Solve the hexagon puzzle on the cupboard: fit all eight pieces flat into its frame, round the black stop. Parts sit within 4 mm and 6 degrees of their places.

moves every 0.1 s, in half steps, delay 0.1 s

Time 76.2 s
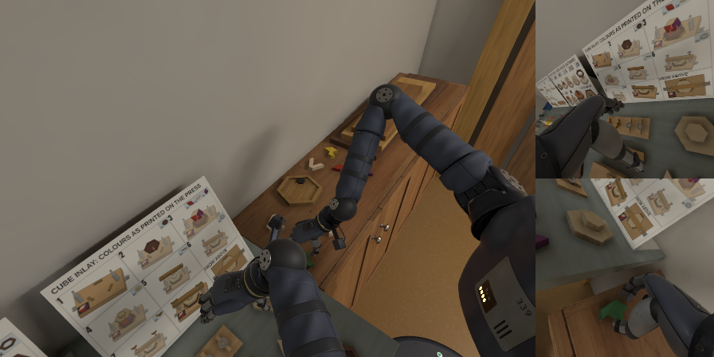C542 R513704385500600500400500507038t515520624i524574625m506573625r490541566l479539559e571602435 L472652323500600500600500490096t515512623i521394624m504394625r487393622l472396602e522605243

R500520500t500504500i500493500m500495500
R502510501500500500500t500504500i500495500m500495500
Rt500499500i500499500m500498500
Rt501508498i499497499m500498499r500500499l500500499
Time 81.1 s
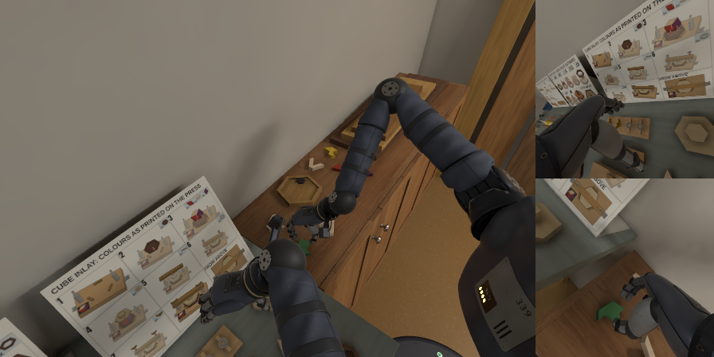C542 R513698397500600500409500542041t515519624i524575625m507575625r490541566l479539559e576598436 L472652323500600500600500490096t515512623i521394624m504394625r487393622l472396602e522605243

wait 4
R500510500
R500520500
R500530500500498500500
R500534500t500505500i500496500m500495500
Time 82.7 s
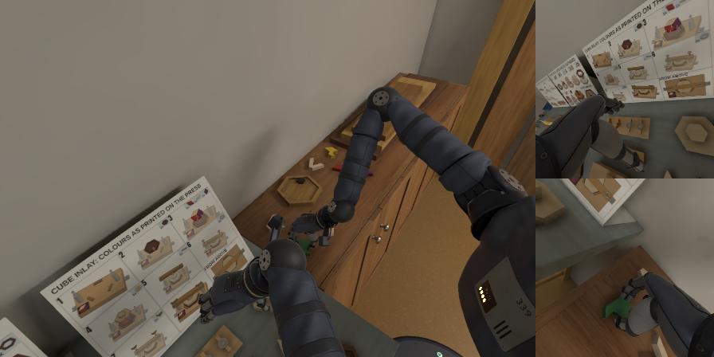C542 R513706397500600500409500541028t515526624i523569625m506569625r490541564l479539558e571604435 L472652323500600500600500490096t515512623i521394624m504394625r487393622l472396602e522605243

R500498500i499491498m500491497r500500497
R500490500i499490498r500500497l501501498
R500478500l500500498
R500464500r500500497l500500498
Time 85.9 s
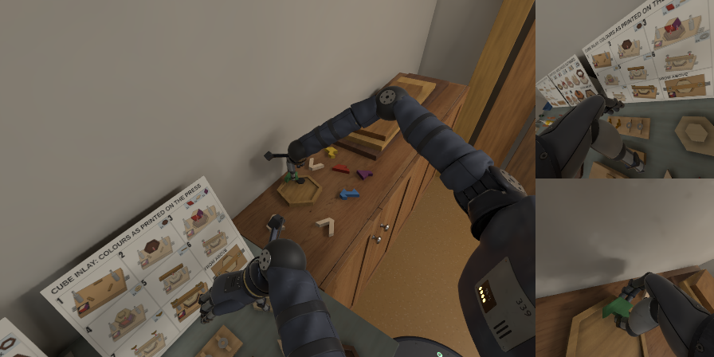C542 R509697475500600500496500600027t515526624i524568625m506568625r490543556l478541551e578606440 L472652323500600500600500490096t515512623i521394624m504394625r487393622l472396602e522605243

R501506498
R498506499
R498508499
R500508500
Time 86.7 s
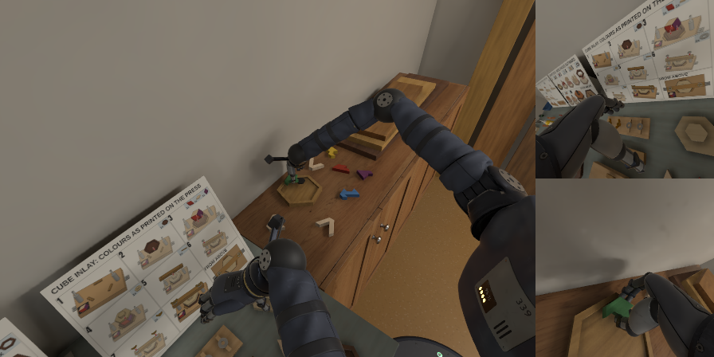C542 R509701475500600500496500600027t515526624i524568625m506568625r490543556l478541551e577607439 L472652323500600500600500490096t515512623i521394624m504394625r487393622l472396602e522605243

R502504501
R502502501
hold
hold
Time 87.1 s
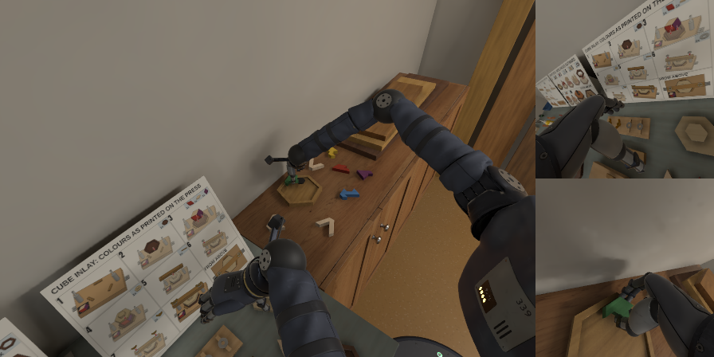C542 R509701475500600500496500600027t515526624i524568625m506568625r490543556l478541551e577608439 L472652323500600500600500490096t515512623i521394624m504394625r487393622l472396602e522605243

Rt501509498i499495499m500495499
Rt500501500i500499500m500499500
Rt500498500i500502500m500502500
Rt500498500i500503500m500503500
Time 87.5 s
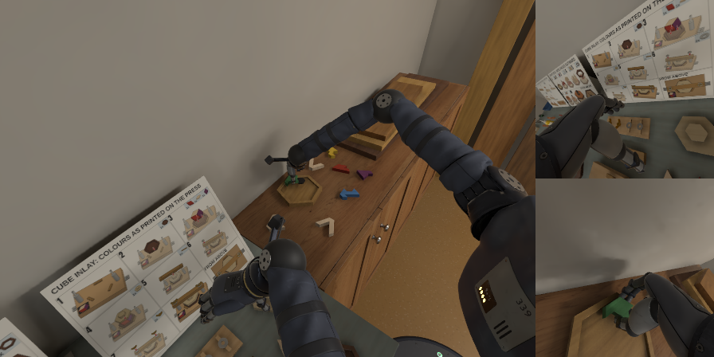C542 R509701475500600500496500600030t515524624i524569626m506569626r490543556l478541551e577608439 L472652323500600500600500490096t515512623i521394624m504394625r487393622l472396602e522605243

Rt500497500i500504500m500504500
Rm500503500
Ri500502500
hold
Ri500501500
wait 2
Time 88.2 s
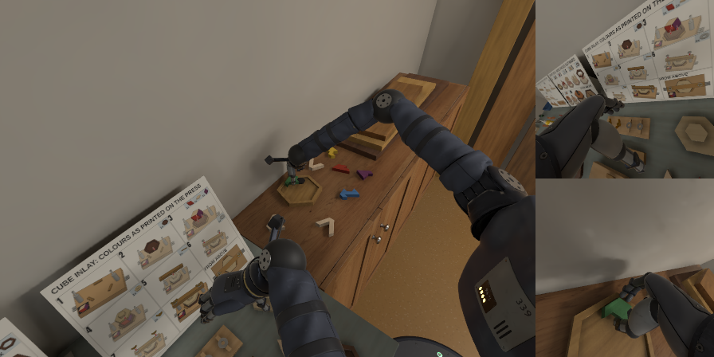C542 R509701475500600500496500600037t514521624i524573626m507573625r490543556l478541551e577608439 L472652323500600500600500490096t515512623i521394624m504394625r487393622l472396602e522605243

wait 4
R500492500
R500482500t500497500i500502500m500503500r500499501l500499501
R503472500r500497503l501498503
R509468502500502500500m500502500r500498506l501498505
R524478508500506500500r500499504
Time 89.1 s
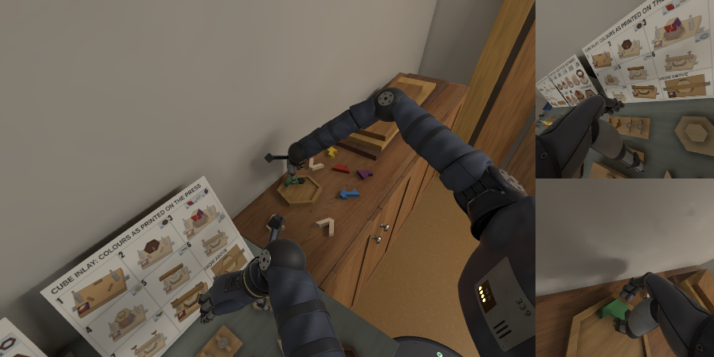C542 R510697475500600500496500600041t514519624i524575626m507575625r490541558l479540553e579606440 L472652323500600500600500490096t515512623i521394624m504394625r487393622l472396602e522605243

R540490513500510500500t501499500r500500503
R562498521500516500500r500500502l500500502
R579500527500520500500r500500502
R597500534500524500500r500500502l500500502e579512525
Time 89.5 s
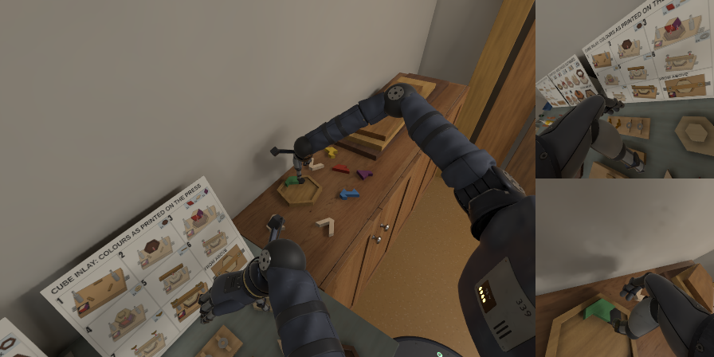C542 R520695479500600500506500600042t515518624i524575626m507576625r490540562l479539557e590606444 L472652323500600500600500490096t515512623i521394624m504394625r487393622l472396602e522605243

R605498534500526500500r500500502l500500502
R597500531500524500500r500500502
R584502526498520499500r500500502l500500502e572526511
R576502525500520497500e541484499
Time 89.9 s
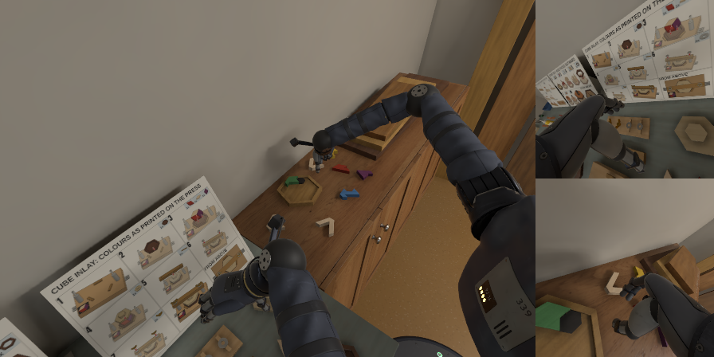C542 R543695486499600500525501597042t515518624i524575626m507576625r490540565l478539559e609612448 L472652323500600500600500490096t515512623i521394624m504394625r487393622l472396602e522605243

R581498526501520498500e530462493
R581498526501520498500
R570504520498518499500
R550508517500514497500
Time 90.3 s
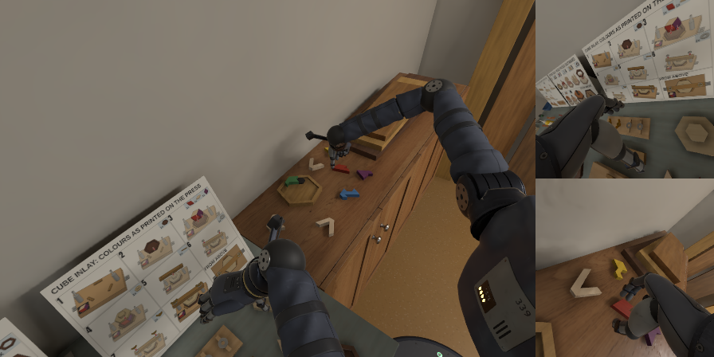C542 R557695491499600500537500593042t515518624i524575626m507576625r490540566l478539560e614604447 L472652322500600500600500490096t515512623i521394624m504394625r487393622l472396602e522605243

R527510511
R510508503500502500500
R503504500
hold
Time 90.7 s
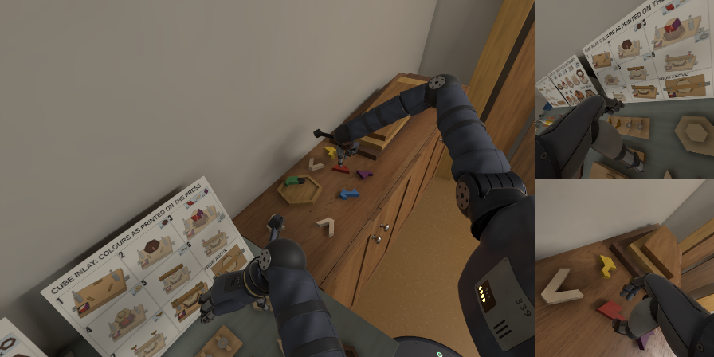C542 R562697493500600500541500591042t515518624i524575626m507576625r490540566l478539560e615603446 L472652323500600500600500490096t515512623i521394624m504394625r487393622l472396602e522605243

hold
hold
hold
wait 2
R500508500
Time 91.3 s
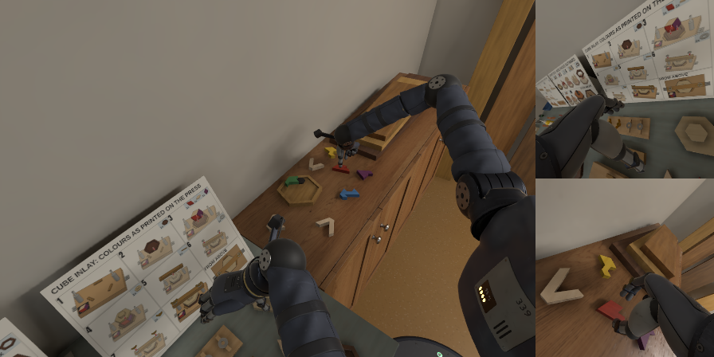C542 R563697493500600500541500591042t515518624i524575626m507576625r490540566l478539560e615603446 L472652323500600500600500490096t515512623i521394624m504394625r487393622l472396602e522605243

R500520500
R502530501500502500500
R500534503t500504500i500495500m500495500
R499530502t500505500
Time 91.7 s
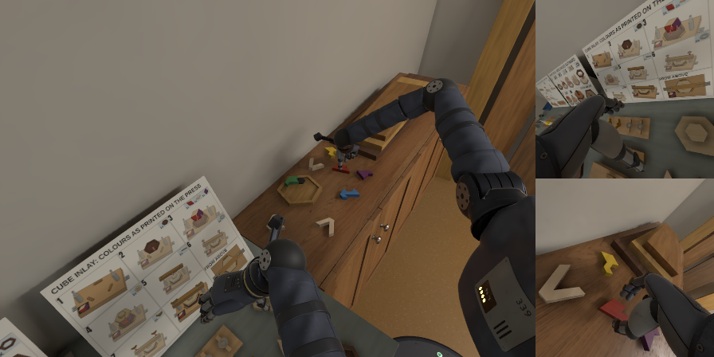C542 R563703493500600500542500591041t515519624i524575626m507575625r490540566l478539560e615608448 L472652323500600500600500490096t515512623i521394624m504394625r487393622l472396602e522605243

R500520500t500505500i500494500m500495500
R501510498t500504500i500494500m500495500
Rt500504500i500495500m500495500
Rt500501500i500499500
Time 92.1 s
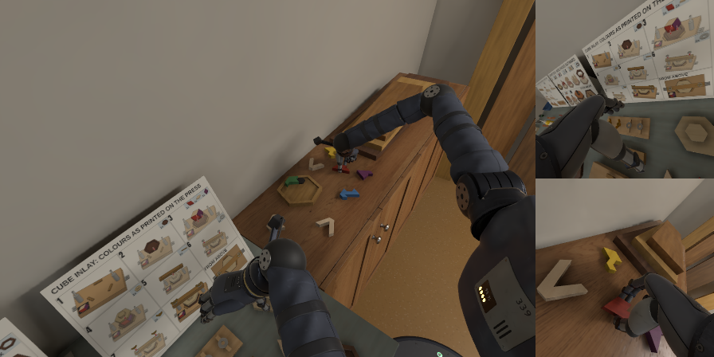C542 R563706493500600500542500591030t515523625i524568626m507568626r490540566l478539560e615611448 L472652323500600500600500490096t515512623i521394624m504394625r487393622l472396602e522605243

Rt500507499i500497499m500498499l501500499
Rt501514497i499494498m499495498r500500497l501500497
Rt501520494i499491497m499493496
R500498500t502518495m499492497r500500497l501500497
R500490500t502519495i499489498m500491497r500500497l501500497
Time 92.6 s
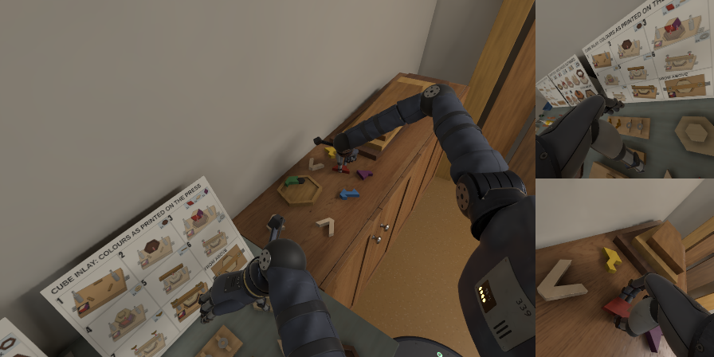C542 R563706493500600500542500591027t515525624i524567625m506568625r490540563l479539557e615611448 L472652323500600500600500490096t515512623i521394624m504394625r487393622l472396602e522605243

R500478500
R498462499t501518495r500500497l500500498
R497452498500498500500i499489497r500500497l500500498
R486454492500490500500
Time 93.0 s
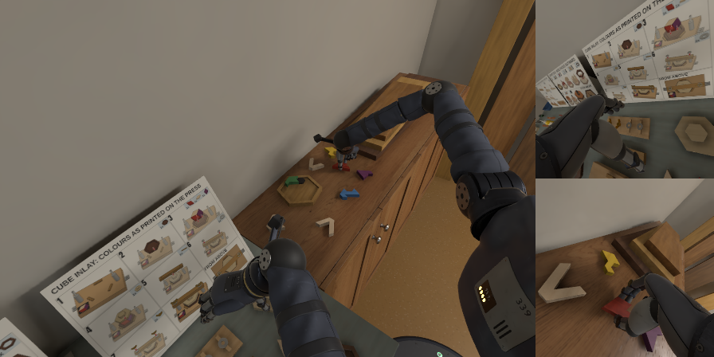C542 R562700493500600500542500591027t515525624i524567626m506567625r490540560l479539554e615605447 L472652323500600500600500490096t515512623i521394624m504394625r487393622l472396602e522605243

R471466485500478500500r500501498l500501498e495476494
R450482477500464500500e492488497
R431494468500452500500
R414500458500442500500t502519495i498490497r499501499l500501499
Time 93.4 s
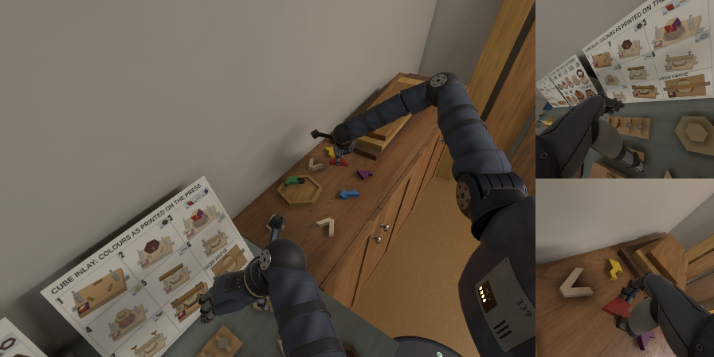C542 R552694488500600500518500598027t515525624i524566626m506567625r491541558l479540552e614602446 L472652323500600500600500490096t515512623i521394624m504394625r487393622l472396602e522605243

R401500452500432500500
R396502452500428500500e490538510
R396502452500428500500t503519495r500501499l500501499e487548510
R401500452499430502500e480540507
